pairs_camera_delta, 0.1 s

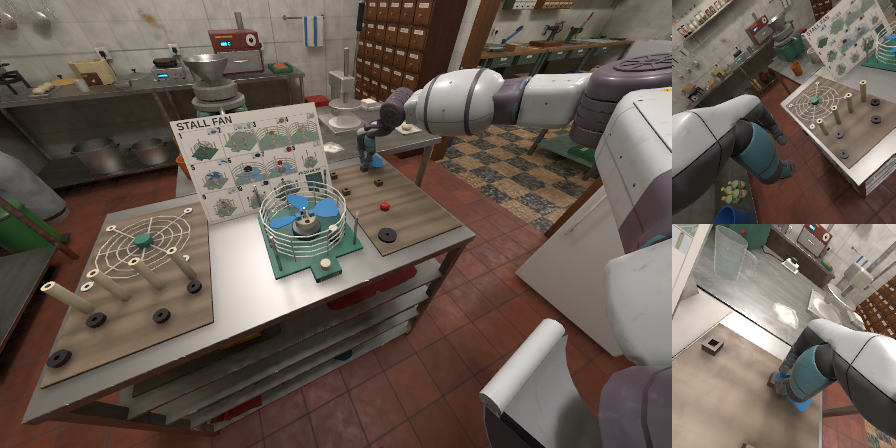R 115 -252 884, 0 71 70, -41 -64 65, 1, tips 22 42 153, 24 72 155, 9 54 81. L -620 104 199, 0 70 71, 19 70 -69, 18, tips 21 -31 153, 23 -84 155, 9 -54 93. Base. Head -33 45. Camera 497, 0 -71 -70

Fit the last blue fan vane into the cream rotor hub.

R: position x=-2 y=-15 z=-20 rotation rx=+0.0 ry=+1.1 rz=+1.1 grip=-1 thumb thumb_x=+1 thumb_y=+12 thumb_z=-4 index index_x=+2 index_y=-14 index_z=-4 middle middle_x=+0 middle_y=+0 middle_z=-2 | L: position x=+0 y=+0 z=-1 grip=+1 thumb thumb_x=+0 thumb_y=+0 thumb_z=+0 index index_x=+0 index_y=+0 index_z=+0 middle middle_x=+0 middle_y=+0 middle_z=+0
